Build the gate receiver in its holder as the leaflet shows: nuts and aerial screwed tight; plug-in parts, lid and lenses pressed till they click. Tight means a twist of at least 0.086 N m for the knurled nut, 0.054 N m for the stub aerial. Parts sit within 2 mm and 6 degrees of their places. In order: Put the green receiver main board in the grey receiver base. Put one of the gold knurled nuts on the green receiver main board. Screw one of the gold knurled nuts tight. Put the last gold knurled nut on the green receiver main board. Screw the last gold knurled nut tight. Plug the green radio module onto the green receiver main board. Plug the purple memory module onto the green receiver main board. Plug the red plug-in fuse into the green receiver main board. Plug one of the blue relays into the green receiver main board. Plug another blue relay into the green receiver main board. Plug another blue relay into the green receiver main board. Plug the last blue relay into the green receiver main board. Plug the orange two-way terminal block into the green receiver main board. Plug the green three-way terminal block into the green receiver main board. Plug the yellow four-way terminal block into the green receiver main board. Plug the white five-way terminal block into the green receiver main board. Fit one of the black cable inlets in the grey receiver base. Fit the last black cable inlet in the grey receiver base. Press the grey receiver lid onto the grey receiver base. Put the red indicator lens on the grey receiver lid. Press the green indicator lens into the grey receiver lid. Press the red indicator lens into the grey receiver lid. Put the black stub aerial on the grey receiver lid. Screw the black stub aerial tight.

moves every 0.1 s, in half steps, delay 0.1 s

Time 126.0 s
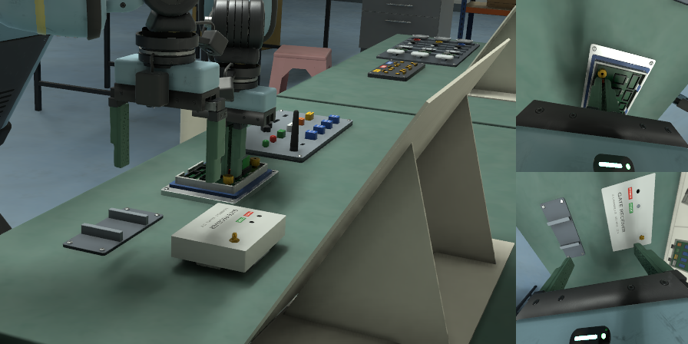C517 R478577492500600500593500463109e402525481 L497594553500600500407500537004e486530628

L500534500
hold
hold
L500530500
L500516500
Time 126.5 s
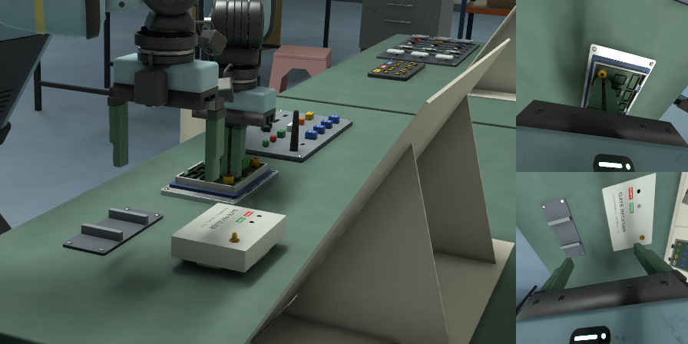C517 R478577493500600500593500463109e402525481 L497594553500600500407500537004e486530628

L500502500
L500496500
L500494500
L500492500
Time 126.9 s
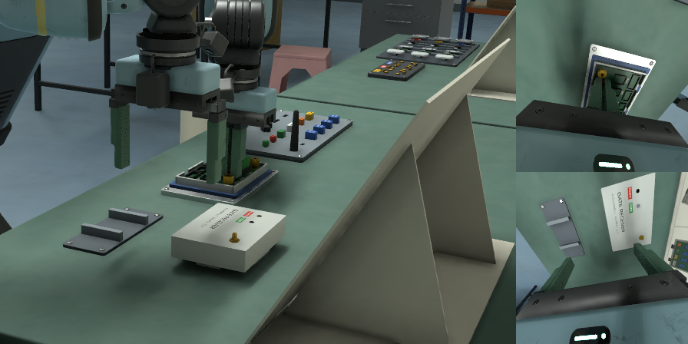C517 R478577492500600500593500463109e402525481 L497594553500600500407500537004e486530628

hold
L500498500
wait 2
L500504500
L500508500500500500510
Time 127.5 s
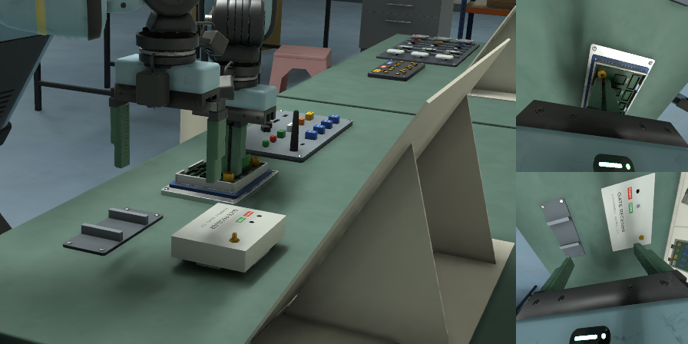C517 R478577492500600500593500463109e402525481 L497593553500600500407500537004e486530628

L500506500500500500508
hold
hold
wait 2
L500490500
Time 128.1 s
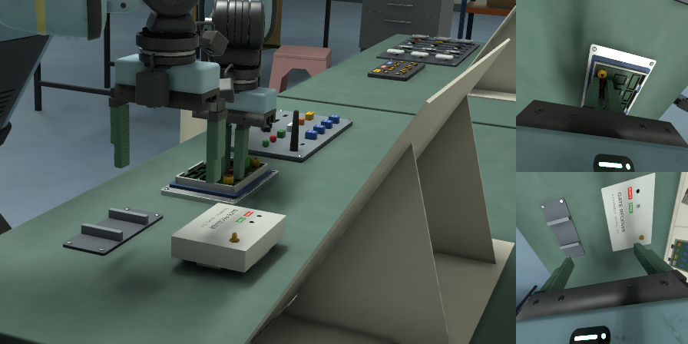C517 R478577492500600500593500463109e402525481 L497594553500600500407500537012e487530628

L500480500
L500468502
L500462504500500500516
L506464515
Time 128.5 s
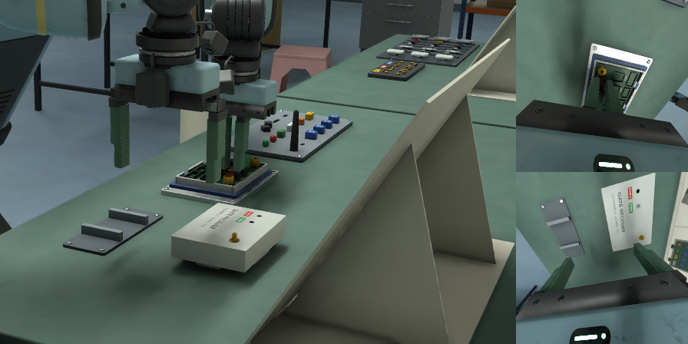C517 R478577492500600500593500463109e402525481 L497589553500600500407500537012e487527629

L514470531
L524472549
L530474565
L536476582e522476580
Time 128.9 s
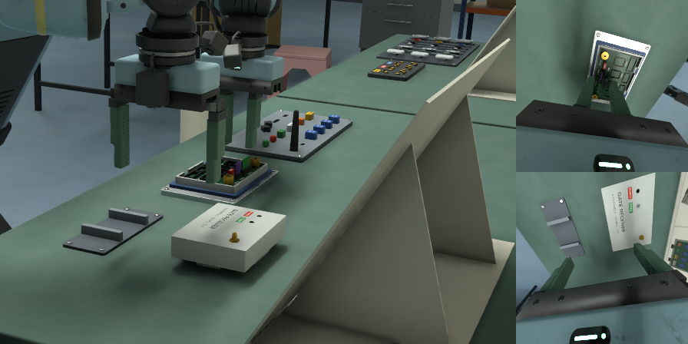C517 R478577492500600500593500463109e402525481 L500582561500600500407500537028e490523639

L542478597
L546482607
L550488609502500500500
L550492611
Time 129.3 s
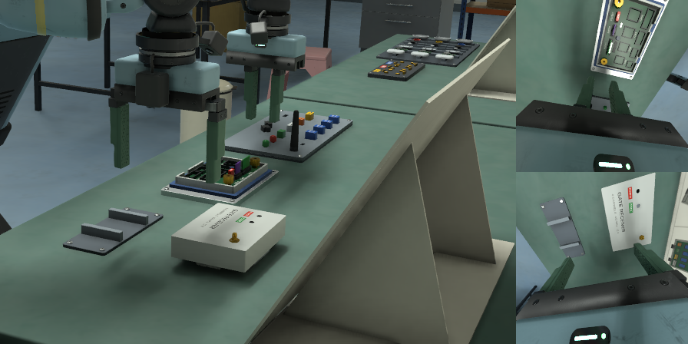C517 R478577492500600500593500463109e402525481 L510578583500600500407500537028e494520660

L548494611
L550498613
L550502613e489500588
L548506611
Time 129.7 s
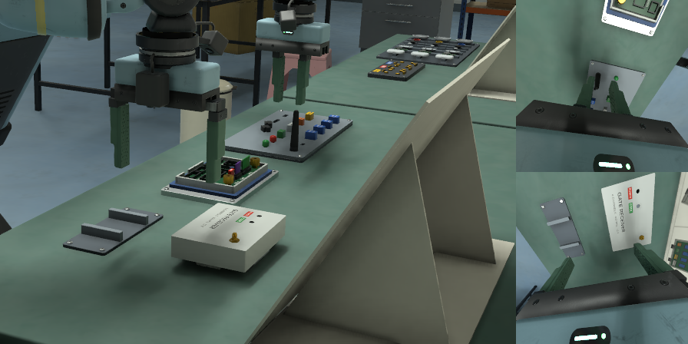C517 R478577492500600500593500463109e402525481 L520577607500600500407500537028e493521681

L548506611
L548512613
L550514611
L548518607
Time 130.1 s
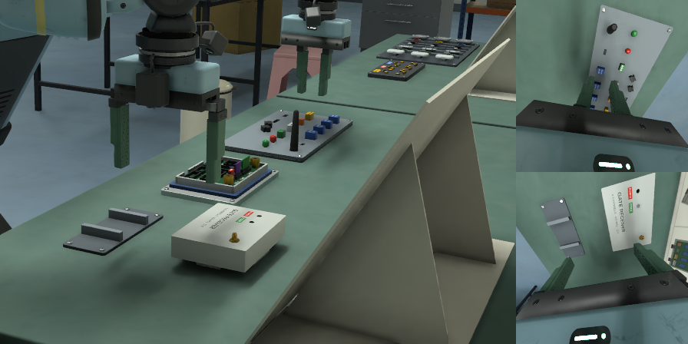C517 R478577492500600500593500463109e402525481 L531579632499600499407500537028e489525698

L543522601502502498500e480512549
L537526588e483510538
L531530571e487514528
L522534550e494518517
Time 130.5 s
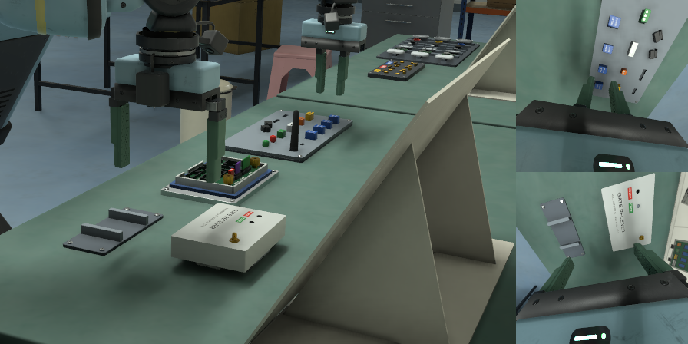C517 R478577492500600500593500463109e402525481 L539585653500600500407500538028e485528707

L514536531e497514508
L506532513
L502524502
L500516498
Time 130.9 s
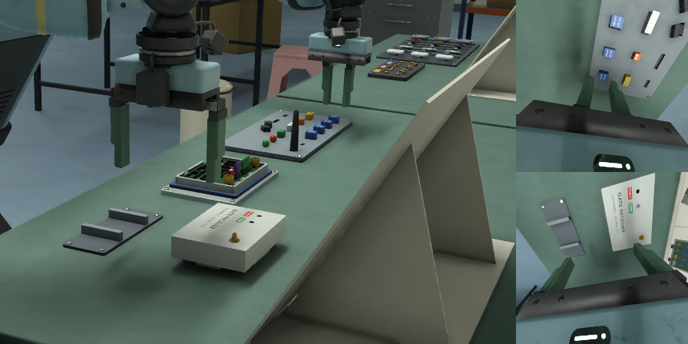C517 R478577492500600500593500463109e402525481 L542592658500600500407500538028e485530708

L500510498
L500506500
hold
hold
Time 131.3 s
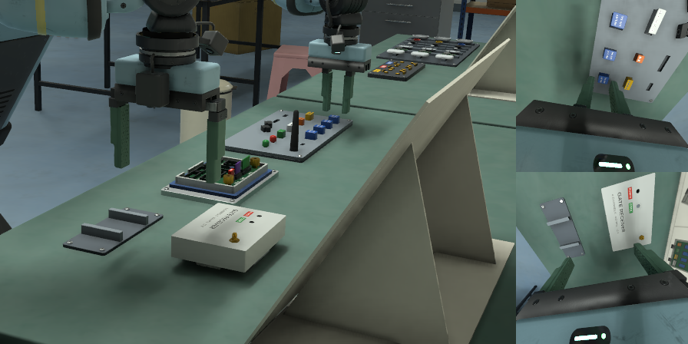C517 R478577492500600500593500463109e402525481 L542594658500600500407500538028e485531708

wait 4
L498504498
L496508499500498500500
L496510499
L498512498
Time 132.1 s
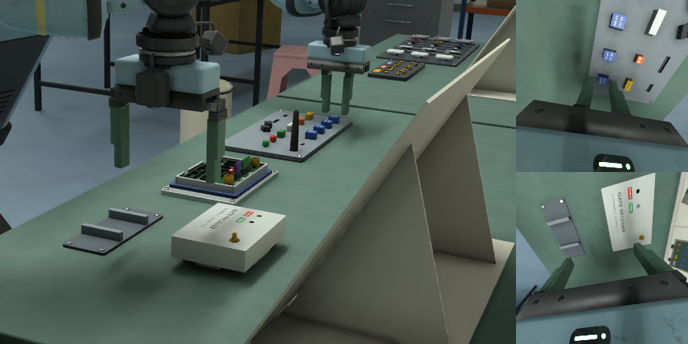C517 R478577492500600500593500463109e402525481 L542595658500600500407500537028e485531708

L500512500
L500512500
L500508500
L500506500
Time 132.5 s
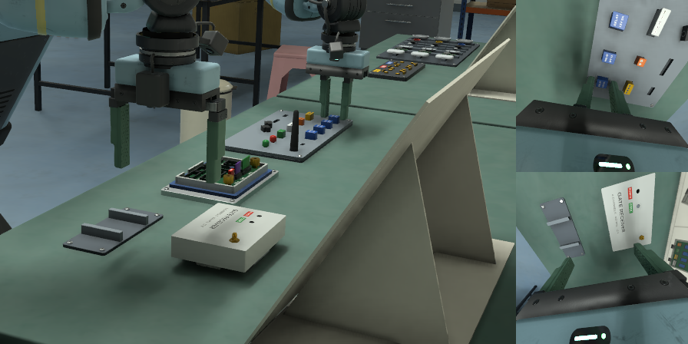C517 R478577492500600500593500463109e402525481 L541597658500600500407500537028e485532708

L500504500
hold
L500502500500500500472
hold
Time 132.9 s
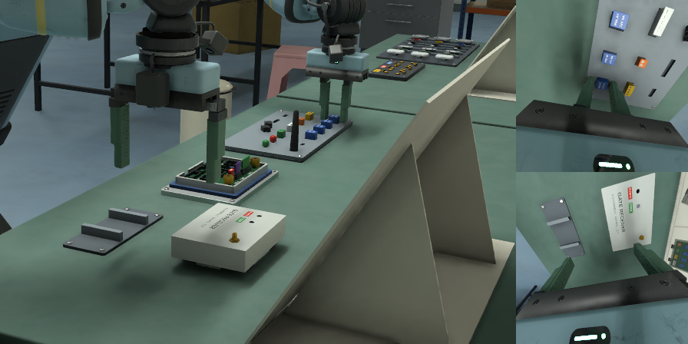C517 R478577492500600500593500463109e402525481 L541598658500600500407500537028e485533708

hold
hold
hold
hold
L500488500
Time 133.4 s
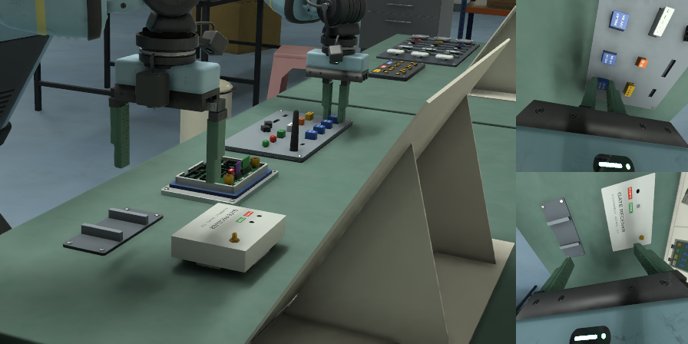C517 R478577492500600500593500463109e402525481 L541598658500600500407500537018e485533708

L500476500
L498468496
L495464489
L487462473
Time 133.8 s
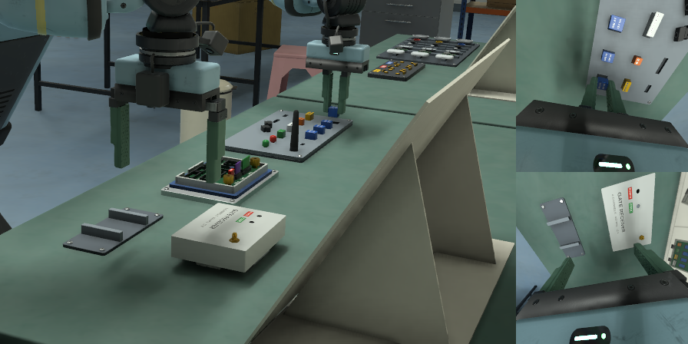C517 R478577492500600500593500463109e402525481 L541592657500600500407500537018e485531708

L476460455
L466460434e511476474
L458460419500500502500e512472468
L450460405
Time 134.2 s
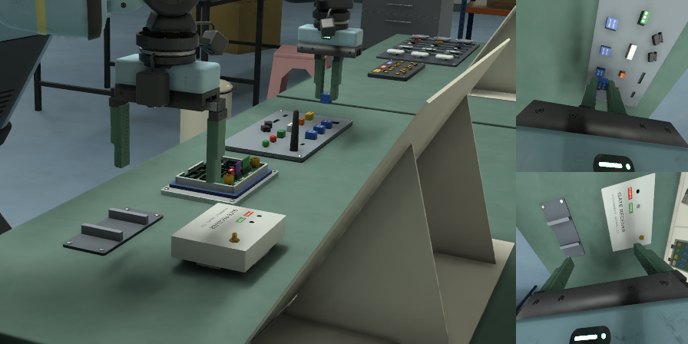C517 R478577492500600500593500463109e402525481 L534583643500600500407500537018e487526703

L445464396
L442470390
L442476388e520478431
L442484388e517478425
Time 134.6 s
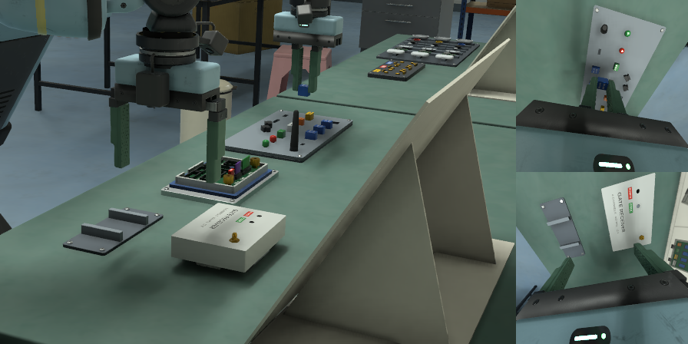C517 R478577492500600500593500463109e402525481 L522576620500600501407500537018e491521690

L440488389e514482420
L440496389e511486412
L442502388498500500500
L442512392
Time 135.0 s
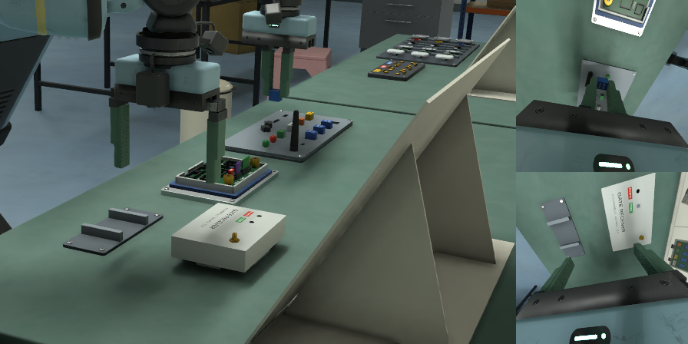C517 R478577492500600500593500463109e402525481 L509575595500600501407500537018e494518670

L445522398
L453530411
L461536428
L474540453e494512454
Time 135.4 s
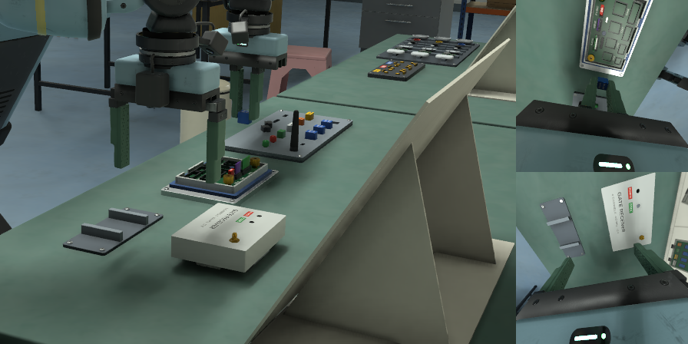C517 R478577492500600500593500463109e402525481 L498581576500600501407500537018e493521651

L487542475
L495534489
L498526498
L500516500
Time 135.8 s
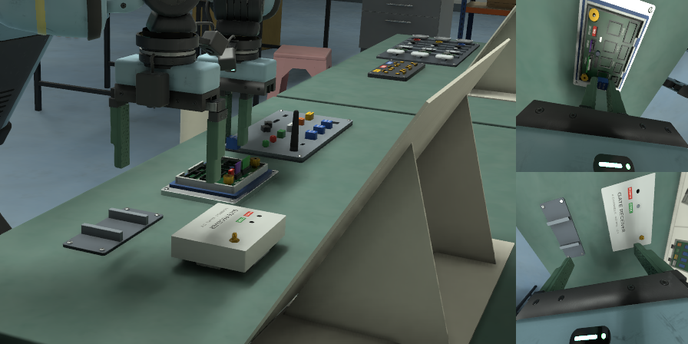C517 R478577492500600500593500463109e402525481 L496589572500600500407500537018e493524648

L500510500
hold
L500502502
L500502502
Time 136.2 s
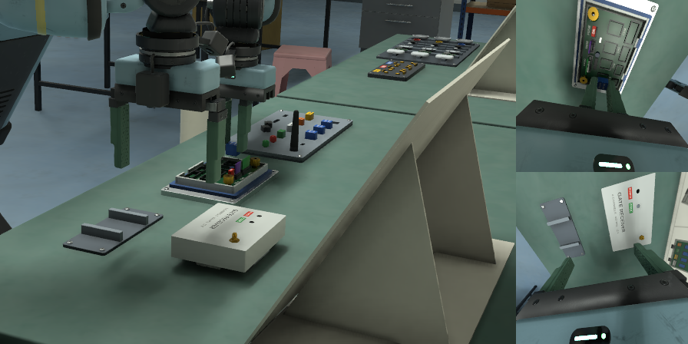C517 R478577492500600500593500463109e402525481 L496590572500600500407500537018e493525648

hold
hold
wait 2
L500504500
L500508500
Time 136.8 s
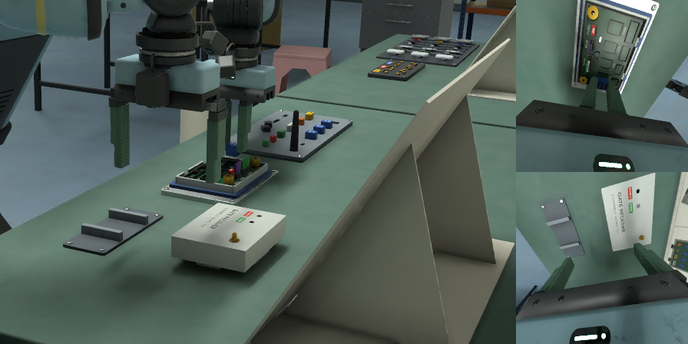C517 R478577492500600500593500463109e402525481 L497591572500600500407500537018e493525648

L500510500
L500510498
L500510498
L500508500
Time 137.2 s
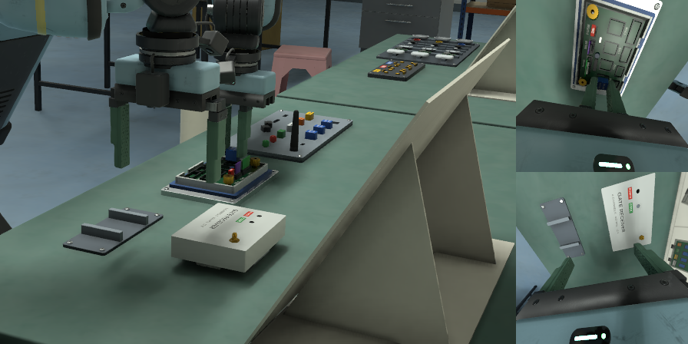C517 R478577492500600500593500463109e402525481 L497593572500600500407500537018e493526647

L500506500
L500506500
L500508500
L500510500
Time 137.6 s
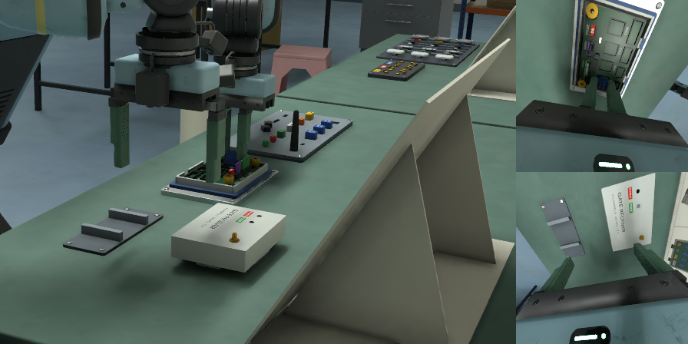C517 R478577492500600500593500463109e402525481 L496594572500600500407500537018e493527647

L500510500
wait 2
L500514500500500502500
L500522500
L500524500
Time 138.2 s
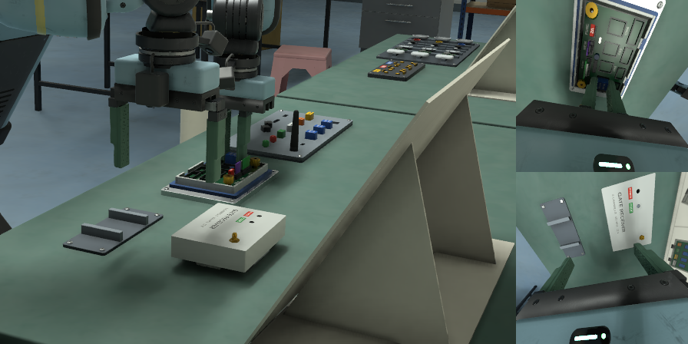C517 R478577492500600500593500463109e402525481 L496594572500600500407500537018e493527647

hold
L500524500
L500522500
L500512500
L500500500
L500496500
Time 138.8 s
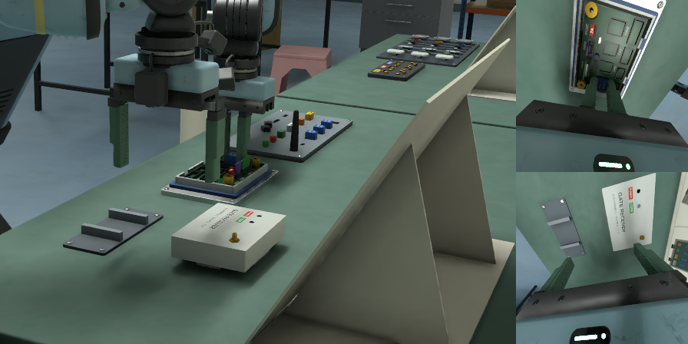C517 R478577492500600500593500463109e402525481 L496595572500600500407500537018e493527647

L500492500
hold
hold
hold
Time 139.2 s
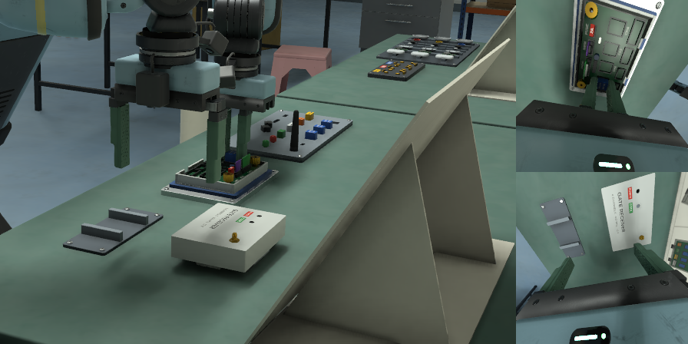C517 R478577492500600500593500463109e402525481 L496594572499600501407499537018e493527647

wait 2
L500504500
L500508500498500500510
L500506500498500500505
hold
